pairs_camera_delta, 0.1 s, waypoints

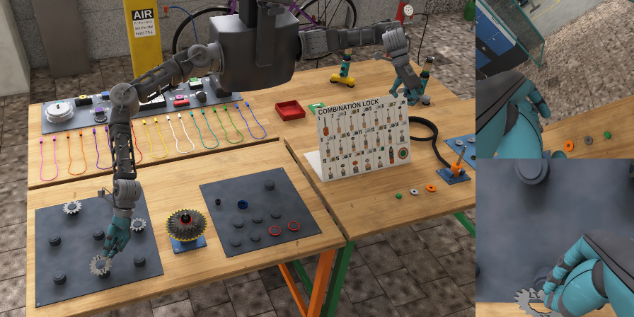R -434 314 1513, -35 82 -45, 11 51 85, 0, tips 15 41 124, 23 53 125, 6 53 124, -10 41 57. L 597 -205 1668, -1 76 65, -55 -54 63, 29, tips 16 -17 107, 16 -77 108, 6 -43 74, -10 -40 66. Base. Camera 1303, 2 -76 -65

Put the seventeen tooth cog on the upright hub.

R: position x=+0 y=-19 z=-18 rotation rx=+0.4 ry=+0.2 rz=+0.1 thumb thumb_x=+2 thumb_y=+17 thumb_z=-7 index index_x=-1 index_y=-8 index_z=-3 middle middle_x=-1 middle_y=-6 middle_z=-3 ring ring_x=+0 ring_y=+0 ring_z=+0 | L: position x=+0 y=+0 z=+0 grip=+1 thumb thumb_x=+0 thumb_y=+0 thumb_z=+0 index index_x=+0 index_y=+0 index_z=+0 middle middle_x=+0 middle_y=-1 middle_z=+0 ring ring_x=+0 ring_y=+0 ring_z=-1 | base forward=+0 left=+0 turn_left=+0.0
